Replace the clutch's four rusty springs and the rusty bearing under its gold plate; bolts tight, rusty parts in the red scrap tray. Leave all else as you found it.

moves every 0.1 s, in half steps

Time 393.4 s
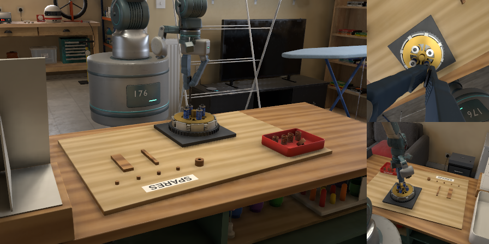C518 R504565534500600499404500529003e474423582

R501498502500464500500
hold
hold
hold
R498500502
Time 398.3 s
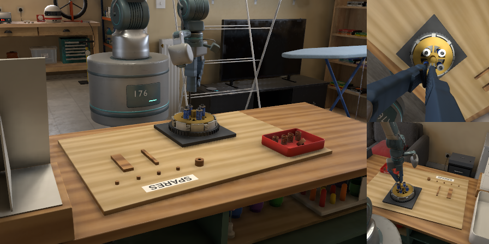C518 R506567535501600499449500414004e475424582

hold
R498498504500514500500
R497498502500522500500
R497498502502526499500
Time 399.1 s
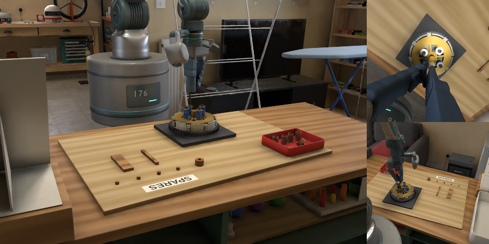C518 R506567535500600498437499422005e476424582

hold
R498498504503506500500
R499498506503488500500
R501498507502470499500
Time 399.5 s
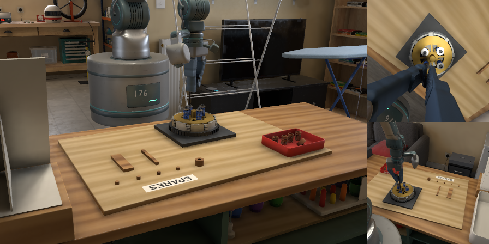C518 R506567535500600499443499418004e476424582

R502498506502456499500
R502498506502450499500
R502498504502450499500
R501494504500458500500
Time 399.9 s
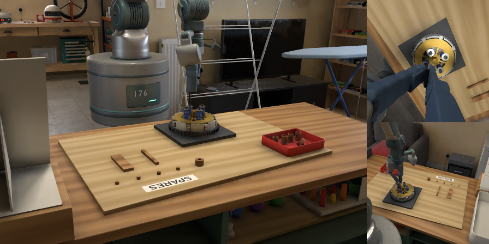C518 R506567536501600500476500403004e476424582

R501484504500476500500
R500472502500486500500
R501476504500464498500
R505488505500432500500
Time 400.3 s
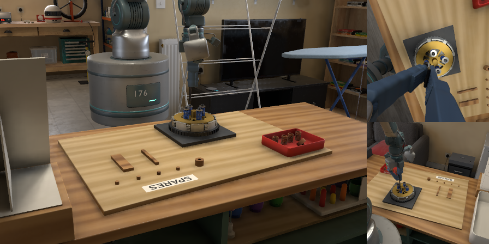C518 R507563536501600500501500400003e474423584

R506496506500410500500
R508498505500398500500
R505498505500392500500
R502496505500390500500
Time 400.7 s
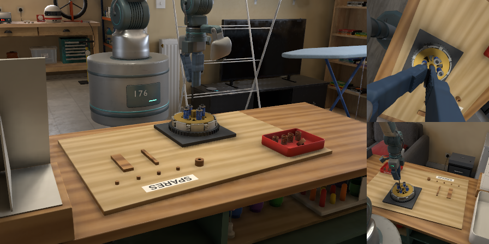C518 R509563537500600501571500429003e475423584

R502496504500390500500
R501498502500392500500
R500498500500392500500
R500498500500392500500
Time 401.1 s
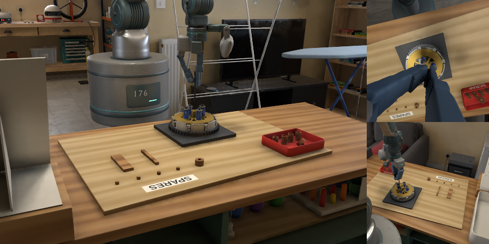C518 R509563537500600501600500504003e475423585

R500498500500390500500
R500498498500390500500
R500498494500392500500
R500498493499392502500
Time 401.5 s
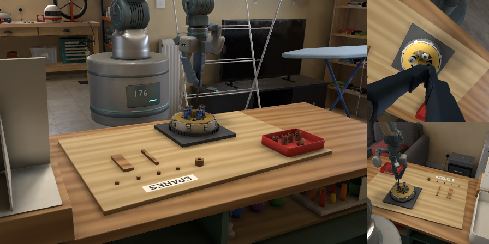C518 R509563536500600501565500576003e476423584

R501498493499390501500
R504498492501390502500
R505498491501390502500
R506498491500392500500
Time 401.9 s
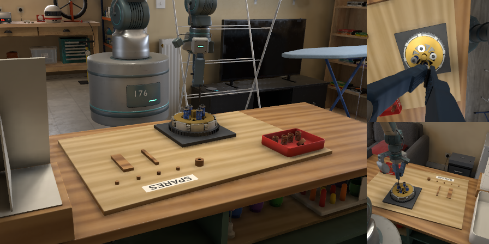C518 R511563534499600500487500599003e477424583

R508496492498392500500
R510496492498390500500
R512498493500390500500
R510500493500392500500
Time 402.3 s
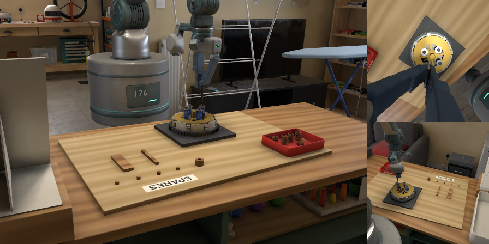C518 R513563532500600500418500558003e478425582

R509500495498390501500
R506502499498392501500
R504502501500412500500
R502500502500438500500
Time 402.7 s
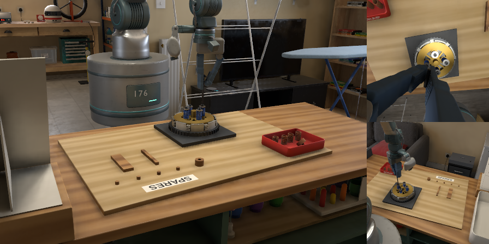C518 R515564531500600499400500490003e479426581

R500498502500466500500
R500498502
hold
hold
R498502502
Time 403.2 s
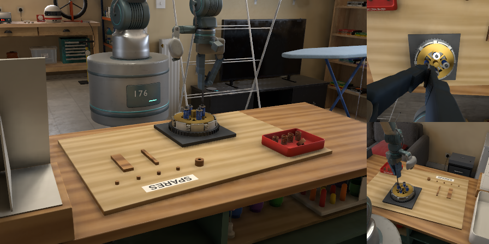C518 R515564531500600499402500481003e479426581

R499506504
R499510504
R497510504
hold
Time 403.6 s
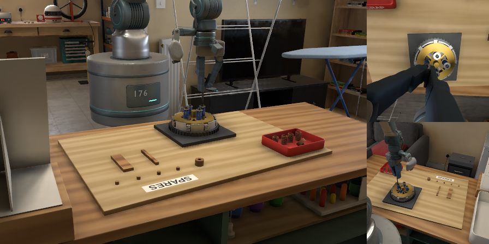C518 R515566532500600499402500481003e480427580

hold
R498502502500528500500
R496502501500562500500
R494502503500588498500
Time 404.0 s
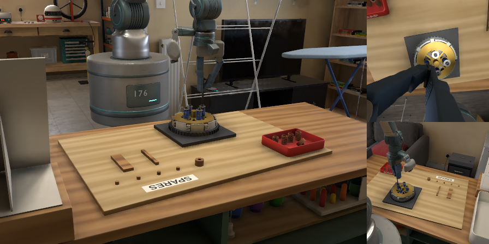C518 R514566532500600499400500502003e480427580

R494502504498606498500
R493502506500614498500
R496502506500614500500
R497502507500616500500
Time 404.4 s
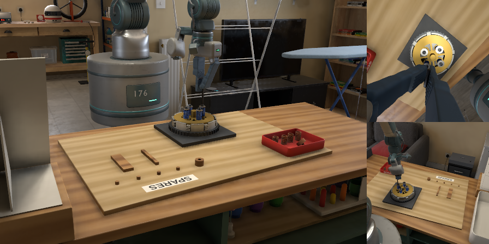C518 R513566533499600499433500575003e479426581

R499502507499616499500
R501502507499616497500
R502502507499616496500
R503502506500614496500
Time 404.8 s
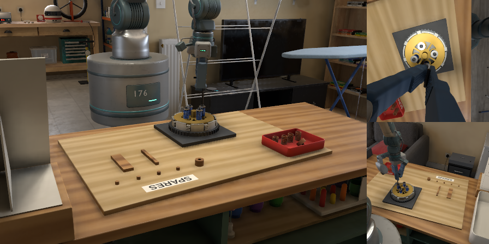C518 R513566534498600500514500599003e480426581

R505502505500614498500
R506500504499616498500
R507500503496616498500
R507500501497616497500
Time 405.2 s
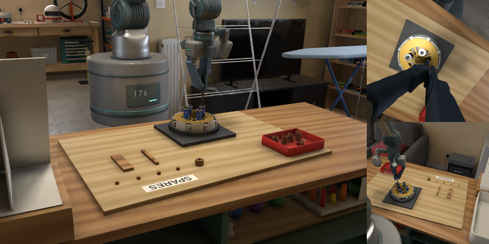C518 R514567535498600501584501554003e480426581

R507500500498614499500
R507500498499614497500
R507500497496616497500
R506500496498616498500
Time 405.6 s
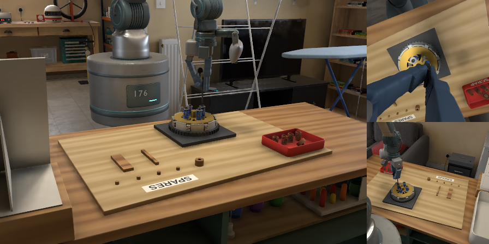C518 R516567535500600502596501472003e480427581

R505500494498614499500
R503500494497614499500
R502500493497616500500
R500500493498616499500
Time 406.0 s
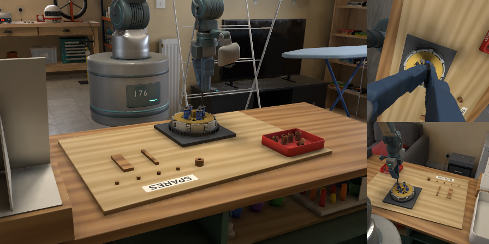C518 R517567534500600502541501409003e481427581

R499500493498616499500
R497500493498614500500
R496500494498610500500
R495500495498592498500
